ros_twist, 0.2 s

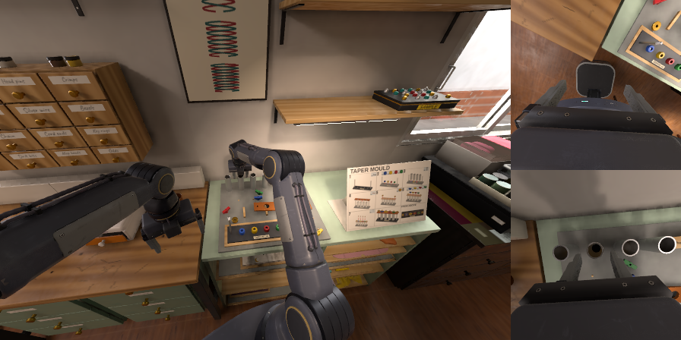R 698 -309 131, 31 -12 -94, -37 -93 0, 54. L 377 21 276, 0 0 -100, 0 -100 0, 110. Base. Camera 48 -42 738, 68 -37 -63, -48 -88 0

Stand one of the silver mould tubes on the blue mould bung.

right_twist: {linear: {x: 0.016, y: -0.003, z: -0.039}, angular: {x: 0.00, y: 0.00, z: 0.00}}
right_gripper: {position: 0.054}
left_twist: {linear: {x: -0.002, y: 0.000, z: 0.001}, angular: {x: 0.00, y: 0.00, z: 0.00}}
left_gripper: {position: 0.110}
cmd_vel: {linear: {x: 0.000, y: 0.000}, angular: {z: 0.00}}
